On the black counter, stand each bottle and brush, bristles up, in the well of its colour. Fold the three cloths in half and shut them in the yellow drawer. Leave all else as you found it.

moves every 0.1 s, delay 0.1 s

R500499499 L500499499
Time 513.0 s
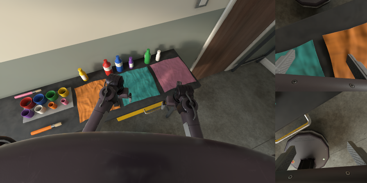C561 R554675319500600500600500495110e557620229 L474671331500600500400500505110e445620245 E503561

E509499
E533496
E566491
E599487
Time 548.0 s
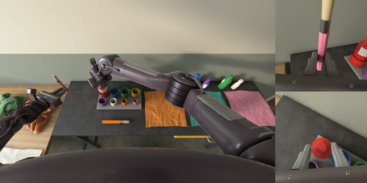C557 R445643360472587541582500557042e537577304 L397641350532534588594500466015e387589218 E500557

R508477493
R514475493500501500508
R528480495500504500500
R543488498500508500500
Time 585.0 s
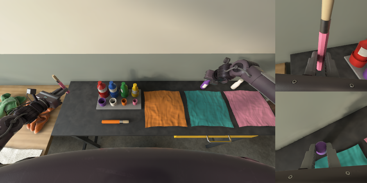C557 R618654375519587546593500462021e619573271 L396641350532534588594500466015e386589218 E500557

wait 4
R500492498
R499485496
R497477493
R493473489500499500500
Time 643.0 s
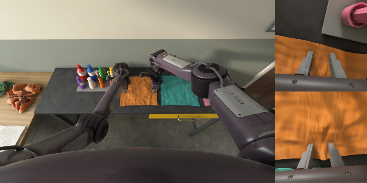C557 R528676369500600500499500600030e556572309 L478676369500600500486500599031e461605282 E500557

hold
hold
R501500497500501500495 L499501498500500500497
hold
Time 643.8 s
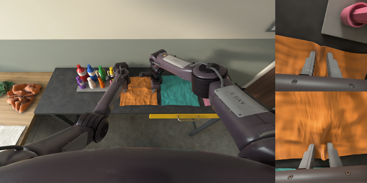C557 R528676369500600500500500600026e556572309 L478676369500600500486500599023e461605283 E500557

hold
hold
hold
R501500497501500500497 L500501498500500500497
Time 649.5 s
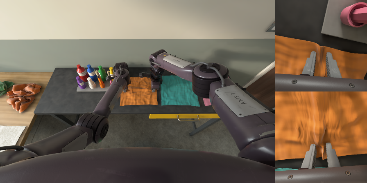C557 R528676369500600500500500600020e556572309 L478676369500600500486500599021e461605282 E500557

R501500498500500500497 L499501497500500500497
hold
R501500498500500500495 L499501498499500500495
hold
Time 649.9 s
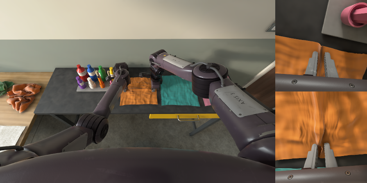C557 R528676369500600500500500600013e556572309 L478676369500600501487499599013e461605282 E500557

R501500497500500500497
hold
L499501498500500500495
hold
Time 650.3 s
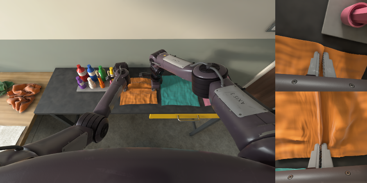C557 R528676369500600500499500600002e556572309 L478676369500600500486500599007e461605282 E500557

hold
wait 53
R501496498 L499496498
R501490498 L500491499
R501482499 L500484500
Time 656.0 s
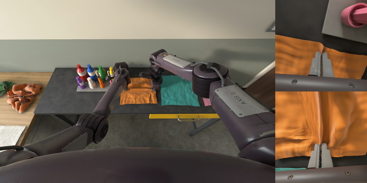C557 R528675369500600500499500600002e556571309 L478675369500600500486500599002e461605282 E500557

R501478498 L499478500
R501476499 L499476500
R500476500 L499477501
R500477502 L499477503
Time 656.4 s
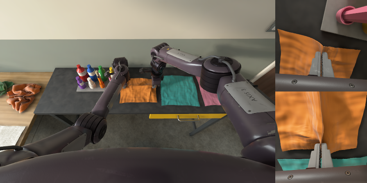C557 R528666370500600500500500600002e562567310 L478666369500600500487500599002e459606282 E500557

R500478503 L499478504
R500478505 L499478506
R500478506 L499478507
R500478507 L500479508
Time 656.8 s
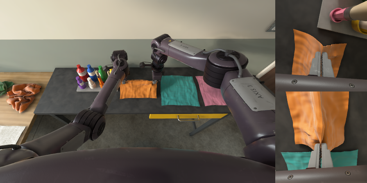C557 R528658372500600500500500600002e563562311 L478658372500600500486500599002e458604284 E500557

R500479507 L500479509
R500480508e482487502 L500479508
R500480507e481485503 L499480508
R500483506 L499484506
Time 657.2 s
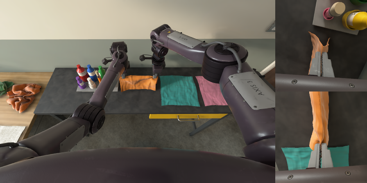C557 R528648377500600500500500600002e559557312 L478648376500600500487500599002e458600289 E500557

R500489502 L499489504
R501494499 L500494501
hold
L500499498
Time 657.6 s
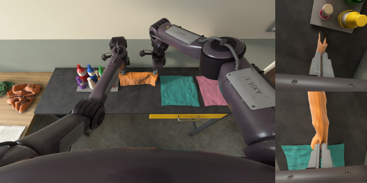C557 R528644379500600500500500600002e556553313 L478644378500600500486500599002e458598291 E500557

hold
hold
hold
R500500496
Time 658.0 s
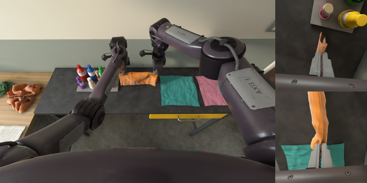C557 R528644379500600500500500600002e556553313 L478644378500600500486500599002e458598291 E500557

hold
R501500496
hold
hold
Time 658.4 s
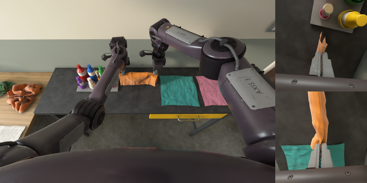C557 R528644379500600500500500600002e556553313 L478644378500600500486500599002e458598291 E500557

R500499496
hold
hold
hold
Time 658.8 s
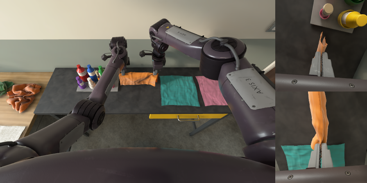C557 R528644379500600500500500600002e556553313 L478644378500600500486500599002e458598291 E500557

hold
hold
hold
hold
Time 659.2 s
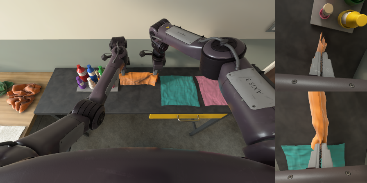C557 R528644379500600500500500600002e556553313 L478644378500600500486500599002e458598291 E500557

hold
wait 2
R501502493 L499502495
R501505489 L499505491
R501508485 L500508486
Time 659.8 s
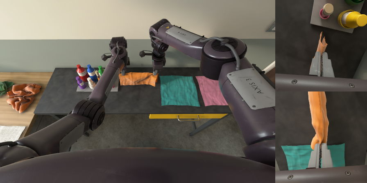C557 R528645378500600500500500600002e557554313 L478645378500600500487500599002e458598291 E500557

R500510482e513501498 L500510483
R501512480502501500500e517501499 L499512482502500500500
R500512481503501500500e519504497 L499512483503500500500e497513485
R500512482505500500500 L499512483505500500500e496516483
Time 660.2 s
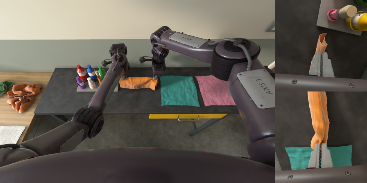C557 R528649373500600500500500600002e566554312 L478649372500600500487500599002e456604284 E500557

R500512484507499500500 L499512484507500500500
R500510485508500500500e522510493 L499510485508500500500
R500511484509500500500 L500511484508499500500
R500511483509500500500 L500511484509499500500
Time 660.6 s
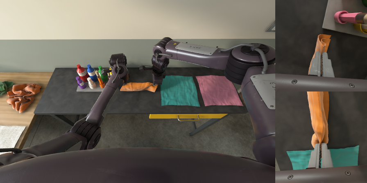C557 R528654366500600509500491600002e577557310 L478654366500600509487491599002e453611275 E500557

R500511484508500500500 L499511484509500500500
R500511484508500500500 L499511484508500500500
R500511484508500500500 L500511484508500500500
R500511485508500500500 L499511485508500500500
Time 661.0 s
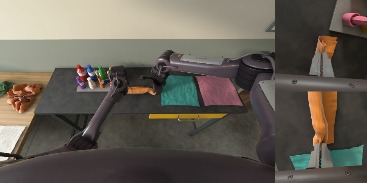C557 R528660359500597523500477597002e585560307 L478660359500597523486477596002e450617263 E500557

R500510486508500500500 L499510486508500500500
R500509486508500500500 L500510487508500500500
R500509487508500500500 L500509487508500500500
R500509488508500500500 L499508488508500500500e503503476
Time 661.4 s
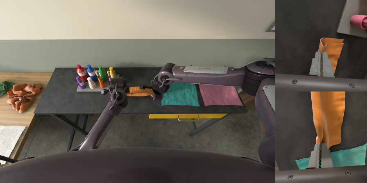C557 R528665353500594535500465594002e590563304 L478665353500594535486466593002e448620251 E500557

R500508488508500500500 L499509488508500500500e504502476
R500508487508500500500 L500509488509500501500e502501476
R500508487508500500500 L500508487509500501500e500500476
R500509488508500500500 L499508487508500500500e499499477
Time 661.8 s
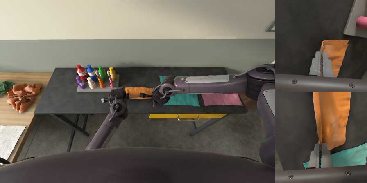C557 R529668349500589545500455589002e593566302 L478668349500590544486456589002e448621240 E500557

R499508488508500500500 L499508488508500499500
R499506490507500500500 L499506491506500500500
R500504493505500500500 L499504493504500500500
L500502496
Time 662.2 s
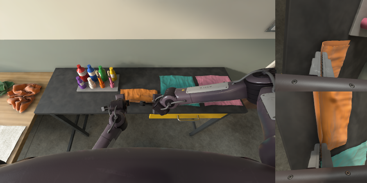C557 R529672343500583556500444583002e593568301 L478672344500583556486445582002e447621230 E500557

L499501498501500500500
R499499499
hold
hold
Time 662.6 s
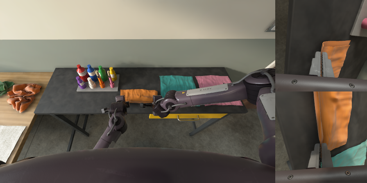C557 R529673343500582557500443582002e593568300 L478673343500582557486443581002e447620228 E500557

hold
R499499500
R498499502
hold
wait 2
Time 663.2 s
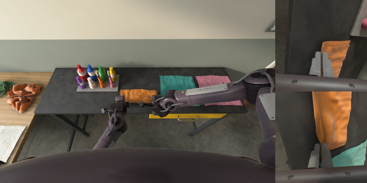C557 R528673343500582557500443582002e593568301 L478673343500582557486443581002e447620228 E500557

R500499499500500500516 L500499499500500500516
hold
hold
hold
hold
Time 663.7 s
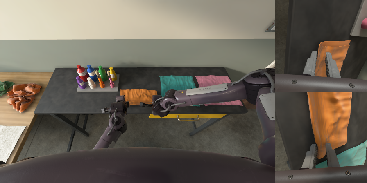C557 R528673343500582557500443582018e593568301 L478673343500582557486443581018e447620229 E500557

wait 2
R500498499 L499498499
L499497499
R499498499
R499498499
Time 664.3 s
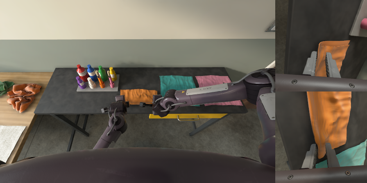C557 R528673343500582557500443582018e593568301 L478672343500582557486443581018e447620229 E500557

L500499500
hold
L500499499
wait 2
R499497497 L499497498
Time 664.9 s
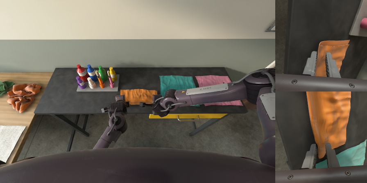C557 R528672343500582557500443582018e593568301 L478672343500582557486443581018e447620229 E500557

R499494496500500499504e499497502 L499494496500500500505
R500491494 L500491493
R500489493500500500508 L500489492500500500510
R500487493 L499487493499500500500
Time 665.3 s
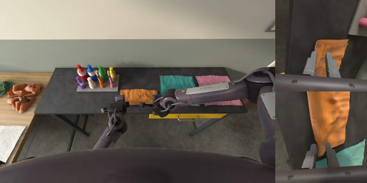C557 R528670342501582557500443582018e594567301 L478670341500582557486443581018e446620228 E500557

R500487494499500500514 L499487494497501501509
R499489495493500500500 L500488495492503502500
R499490496487500500510 L500489496488506502508
R500489497485500500500 L499490497485506503500
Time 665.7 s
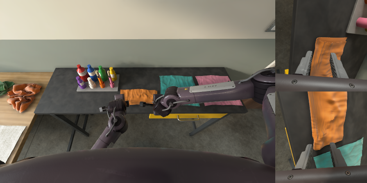C557 R528665340500585553500447585036e596566300 L478665339500585552489448585037e443621231 E500557

R500489497485500500504 L499490497485506503505
R499491497488500499500 L499491498489505502500
R499493497492500499500 L500493497492503502500
R500495498496500500500
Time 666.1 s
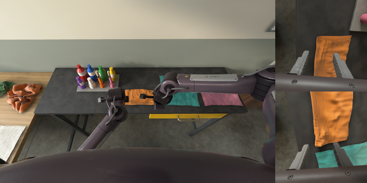C557 R528661338500594534500466594050e595564300 L478661338501594534499466594051e438621243 E500557

hold
hold
hold
hold
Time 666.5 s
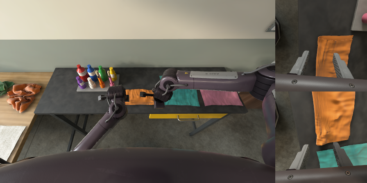C557 R528660338500595531500469595050e595564301 L478660338500595531500469595051e437620247 E500557

hold
L499499499 B500498500
B500490500
B500480500
B501469500
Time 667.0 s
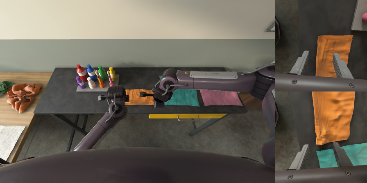C557 R529660338500595531500469595050e597564301 L479660338500595531500469595051e438620246 E500557

B501460500
R504500499 B501453500
B501447500
B502443500
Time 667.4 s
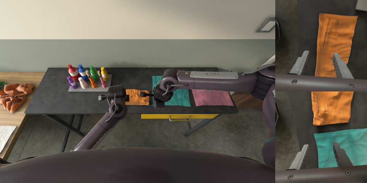C557 R529660338500595531500469595050e596564301 L479660338500595531500469595051e437620247 E500557

B502442500
B501442500
B501444500
B501448500
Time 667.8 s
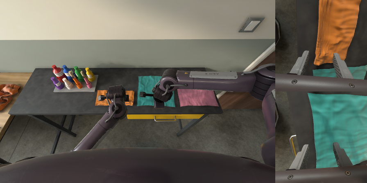C557 R528660338500595531500469595050e595564301 L478660338500595531500469595051e436620246 E500557

B501454499
B501460500
B501469500
B501479500
